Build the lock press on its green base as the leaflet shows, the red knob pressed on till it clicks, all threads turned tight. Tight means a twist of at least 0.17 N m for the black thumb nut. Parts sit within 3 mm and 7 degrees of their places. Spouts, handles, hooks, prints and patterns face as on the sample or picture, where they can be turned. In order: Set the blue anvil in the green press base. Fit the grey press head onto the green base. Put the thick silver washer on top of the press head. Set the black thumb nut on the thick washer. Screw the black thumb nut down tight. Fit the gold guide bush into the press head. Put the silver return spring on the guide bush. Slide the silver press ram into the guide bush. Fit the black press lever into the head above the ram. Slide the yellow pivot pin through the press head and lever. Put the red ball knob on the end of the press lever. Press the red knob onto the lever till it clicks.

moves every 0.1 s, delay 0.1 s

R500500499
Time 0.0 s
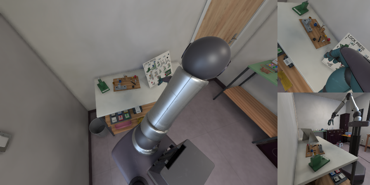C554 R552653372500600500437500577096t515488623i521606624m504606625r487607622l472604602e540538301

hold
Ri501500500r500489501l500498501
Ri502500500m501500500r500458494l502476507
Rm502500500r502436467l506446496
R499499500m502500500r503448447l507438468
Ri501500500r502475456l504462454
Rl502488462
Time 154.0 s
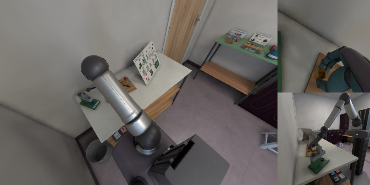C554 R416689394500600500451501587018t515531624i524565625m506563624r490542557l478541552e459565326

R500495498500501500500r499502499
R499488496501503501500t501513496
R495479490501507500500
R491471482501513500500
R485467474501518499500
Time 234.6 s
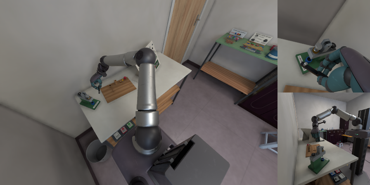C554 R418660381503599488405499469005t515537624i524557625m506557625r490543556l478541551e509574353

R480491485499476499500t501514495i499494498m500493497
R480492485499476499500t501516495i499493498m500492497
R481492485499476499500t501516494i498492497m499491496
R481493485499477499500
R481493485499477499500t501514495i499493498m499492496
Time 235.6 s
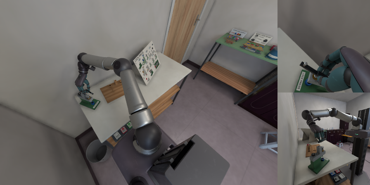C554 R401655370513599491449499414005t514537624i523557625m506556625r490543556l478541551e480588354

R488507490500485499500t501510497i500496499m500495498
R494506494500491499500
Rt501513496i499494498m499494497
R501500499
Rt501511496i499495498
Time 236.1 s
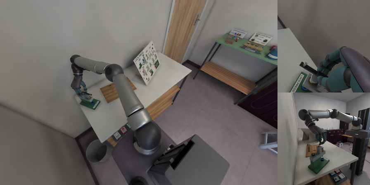C554 R397657367516599493465499406005t515537624i524557625m506556625r490543556l478541551e469594351

Rm500495498
R501500500
R499502500500501500500t501512496
R498505500499502500500t501513496i499494498m500493497
hold
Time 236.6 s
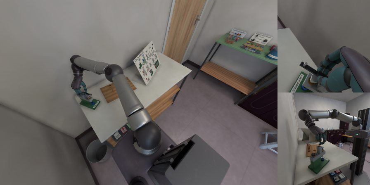C554 R396658367516598493464499407005t515537624i524557625m506557625r490543556l478541551e468594351

R500502500
Rt501512496i499495498
Rm499494497
Rt501511496
Rt501510497
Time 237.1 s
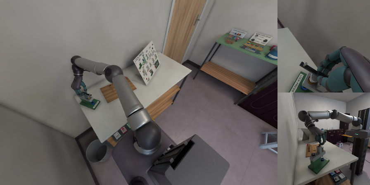C554 R396659367516598492463498407005t515537624i524557625m506556625r490543556l478541551e468596351

R501500499501501501500t501511496
R501500499501502501500t501513496
R502500500m500494497
R502500501500501501500t502514496i498494498
R502500501m500493497
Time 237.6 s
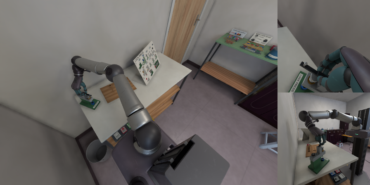C554 R396659367515599492461499408005t515537624i524557625m506556625r490543556l478541551e469595351

hold
R501500499t501511496i499494498m500494497
R500500497t501510497i500495498m500495498
Rt501509497
R500500498t501508498i499496499m499495498
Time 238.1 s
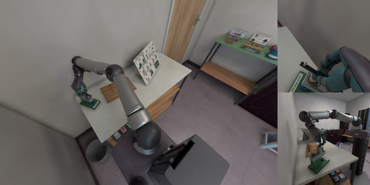C554 R396660367514599492461498408005t515537624i524557625m507557625r490543556l478541551e469595351

R501500499
R502500500m499496498
R502500501t500508497
R502500501t500506498i500497499m500498499
Rr500500501l500500501
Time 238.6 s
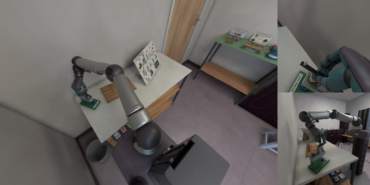C554 R396660367514599492461498408006t515536625i523557625m506556625r490543556l478541551e469595351

Rm500497499
Rt501508497i499496498m500496498
hold
Rt501509498m500495498r500500499l501500499
R501500499t501513496i499494498m500493497
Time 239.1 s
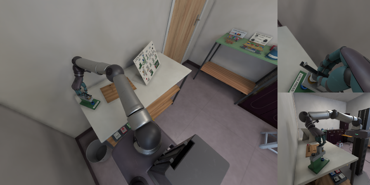C554 R396660367514599492461498408006t515536624i523557625m506557625r490543557l478542552e469595351

R502502499501500501500t502519493i499491497m499491496
R502505498502499503500t501517493i499492497
R503506498503499504500t501515495i499493498m499492497
R503506498503499504500t501513496m500493497
R503504499
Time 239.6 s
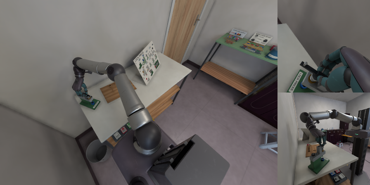C554 R396662367511599495462500407005t515537624i524557625m506556625r490543556l479541551e472594352

Rt501513496i499494498m500494497
Rt501511497i499496499m500495498
Rt501509497i499497499m500496498
Rt501507498i499497499m500497499
Rt500505499i499498499m500498499r500500501l500500501
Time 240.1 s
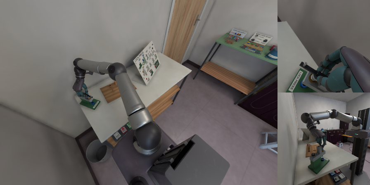C554 R396663367510599496462500407005t515537625i524557625m506556625r490543556l479541551e473593353

R501500499t500504499r500499502l500499502
Ri500498499r500499503l500499503
Rr500499503
Rr500499503l501499502
hold
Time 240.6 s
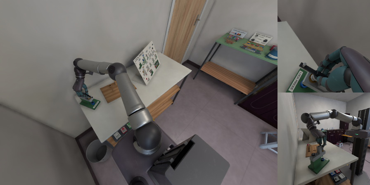C554 R396663367510599496462500407006t515536625i524557625m506557625r490542559l478540554e473593353

Rt500506499
Rt500506498
R501500500t500504499r500500499
Rt500501500i500499500m500499500r500500499
Rt500499500i500501500m500501500r500500501
Rt500497500i500503500m500503500r500500501
Rt500495500i500506500m500505500
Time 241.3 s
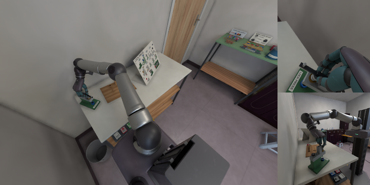C554 R396663367510599496462500407008t515535625i524558625m507557626r490541561l479540555e472594353

Rt500493499i500507500m500507500r500500502l500500502
R501499499t500496499i500504500m500505500l500500503
Rr500499503l500500504
Rr500500502l500500502
Rr500500502l500500502
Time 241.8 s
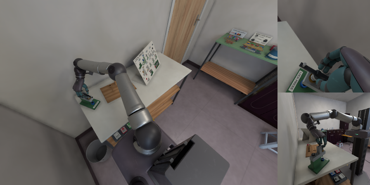C554 R396663367510599496462500407020t515529624i524564625m507564625r491540564l479539559e472594353

Rr499500502
hold
Rt500501500r500500501
hold
R501498499
R502491499
R505484497500500501500
R516484489501500503500
